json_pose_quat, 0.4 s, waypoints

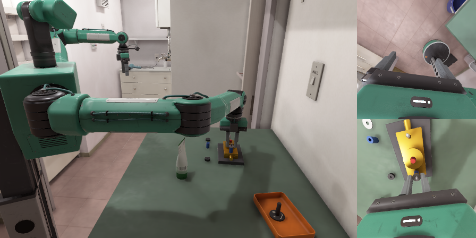R 738 -209 1088, 0 -1 -100, 86 -51 1, 23. L 419 525 1318, 0 0 -100, 0 -100 0, 110. Base. Camera 188 -931 1546, 35 86 -36, 92 -38 -1
{"right": {"position": [0.738, -0.209, 1.088], "rotation": [0.006, 0.868, 0.496, -0.002], "gripper": 0.023}, "left": {"position": [0.419, 0.525, 1.318], "rotation": [0.001, 1.000, 0.001, -0.001], "gripper": 0.110}, "base": [0.000, 0.000, 0.000]}

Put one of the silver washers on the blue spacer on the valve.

{"right": {"position": [0.739, -0.209, 1.088], "rotation": [0.007, 0.868, 0.496, -0.004], "gripper": 0.038}, "left": {"position": [0.418, 0.525, 1.319], "rotation": [0.000, 1.000, 0.001, 0.000]}}
